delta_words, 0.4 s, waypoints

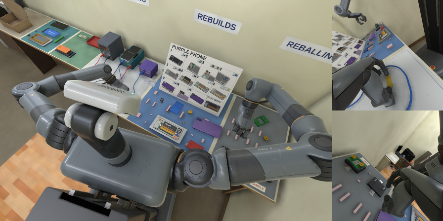R 360 702 323, -1 100 -1, -34 -1 -94, 9, tips 17 28 108, 26 64 109, 6 44 75, -13 40 66. L -266 844 607, 0 100 -1, -92 0 38, 18, tips 17 -22 107, 26 -69 109, 6 -44 69, -13 -40 61. Base. Camera 843, 1 85 52, 100 -1 0

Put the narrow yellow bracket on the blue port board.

R right 0 tipaway 0 open 1t500500500i500500500m500500500r500500500 L right 1 up 8 near 1 close 15t501498499i500504499m500500496r500500498
